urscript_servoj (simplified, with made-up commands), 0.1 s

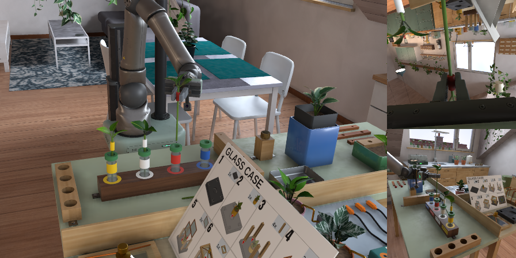R joints 3 2 25 130 -118 63 138, 553 14 296, 87 -50 0, 50 87 -1, 12. Torso joints 402. Camera 1649 -369 711, -85 34 -41, 35 93 4
servoj([0.0467, 0.0415, 0.4302, 2.2688, -2.0603, 1.1047, 2.4094])
rq_move(227)
set_torso([0.402])

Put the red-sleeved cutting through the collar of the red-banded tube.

servoj([0.0446, 0.0693, 0.4292, 2.2904, -2.0925, 1.1413, 2.4514])
